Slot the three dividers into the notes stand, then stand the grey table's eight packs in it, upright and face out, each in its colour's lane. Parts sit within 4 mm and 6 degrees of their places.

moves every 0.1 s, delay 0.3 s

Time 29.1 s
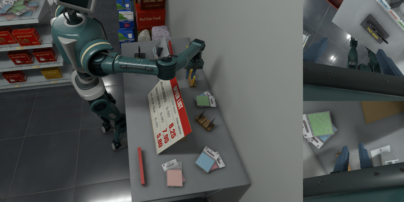C555 R559704431492598481400492501022e514635386 L457653550500600500554500416110e384598566

R519509448497527498500
R514508450497526499500
R510505454497524499500
R507503461498520499500
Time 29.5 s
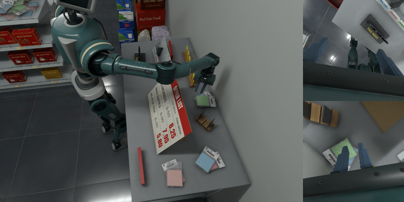C555 R570709408486597481409495541022e513639384 L457653550500600500554500416110e384598566

R504502469498516499500
R503502479498511499500
R502501489499506499500
hold
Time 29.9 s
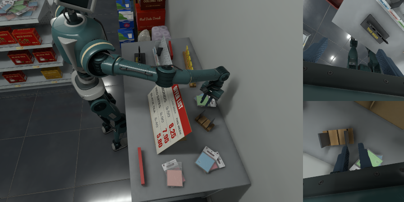C555 R575711389481597483428498570022e513643382 L457654550500600500554500416110e384598566

R500500499
hold
hold
R500503500
